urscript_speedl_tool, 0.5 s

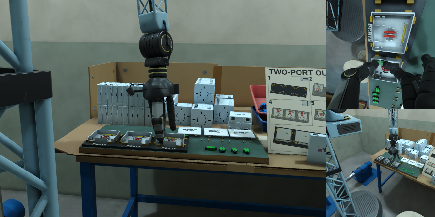R -4 274 898, 6 98 -16, 12 15 98, 10, tips 0 -18 176, 30 112 166, 0 16 179, -30 113 167. Base. Camera 339, 0 21 98, 100 -1 0

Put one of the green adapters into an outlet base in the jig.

speedl(in_tool([-0.004, 0.001, 0.002, 0.00, 0.13, -0.01]), a=5)
rq_move(255)
set_thumb([0.000, 0.000, 0.000])
set_index([0.000, 0.000, 0.000])
set_middle([0.000, 0.000, 0.000])
set_ring([0.000, 0.000, 0.000])
set_base([0.000, 0.000, 0.000])
